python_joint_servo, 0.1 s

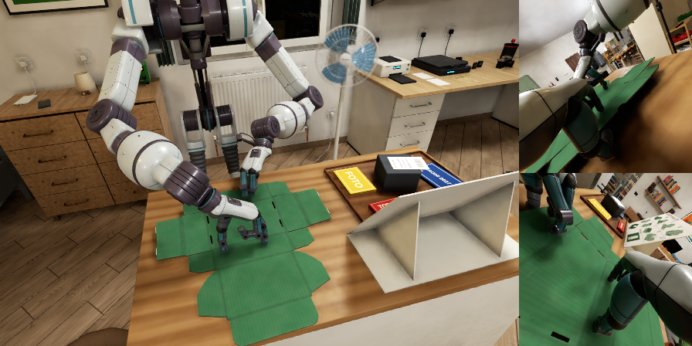R joints 66 16 -59 58 82 -63 -65, 810 25 21, 17 0 -99, 2 100 0, 62, tips 19 1 153, 19 113 154, 9 54 91. L joints 20 36 -36 116 14 -45 26, 612 81 17, 36 -18 -92, -82 40 -40, 28, tips 24 -25 133, 25 -91 135, 9 -54 93. Torso joints 565. Base. Camera 1359 -29 640, -80 16 -57, 23 97 -5
right.servo_j([1.147, 0.280, -1.038, 1.018, 1.430, -1.096, -1.139])
right.gripper.move(0.062)
right.move_thumb(0.019, 0.001, 0.153)
right.move_index(0.019, 0.113, 0.154)
right.move_middle(0.009, 0.054, 0.091)
left.servo_j([0.353, 0.635, -0.633, 2.024, 0.253, -0.777, 0.459])
left.gripper.move(0.028)
left.move_thumb(0.024, -0.025, 0.133)
left.move_index(0.025, -0.091, 0.135)
left.move_middle(0.009, -0.054, 0.093)
torso.move(0.565)
base.move(0.000, 0.000, 0.000)

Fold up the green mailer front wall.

right.servo_j([1.143, 0.268, -1.038, 0.983, 1.437, -1.093, -1.168])
right.gripper.move(0.064)
right.move_thumb(0.021, 0.001, 0.153)
right.move_index(0.021, 0.115, 0.155)
left.servo_j([0.373, 0.630, -0.634, 2.005, 0.264, -0.770, 0.452])
left.move_thumb(0.023, -0.025, 0.133)
left.move_middle(0.009, -0.055, 0.093)
torso.move(0.563)
